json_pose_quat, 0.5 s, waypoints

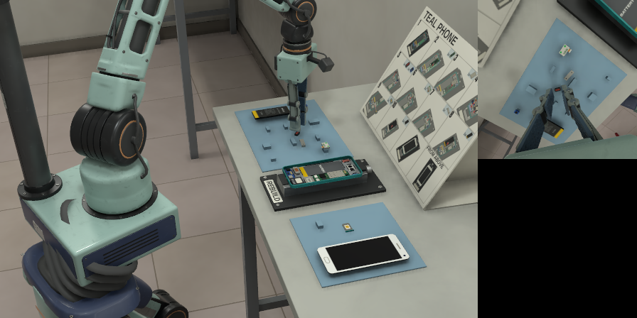R 524 32 42, 1 0 -100, -90 -44 -1, 21. Base. Camera -418 -1050 862, 48 69 -54, 80 -60 -5
{"arm": {"position": [0.524, 0.032, 0.042], "rotation": [0.002, -0.848, 0.530, -0.004], "gripper": 0.021}, "base": [0.000, 0.000, 0.000]}

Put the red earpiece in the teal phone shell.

{"arm": {"position": [0.523, 0.034, 0.022], "rotation": [0.002, -0.845, 0.534, -0.004]}}
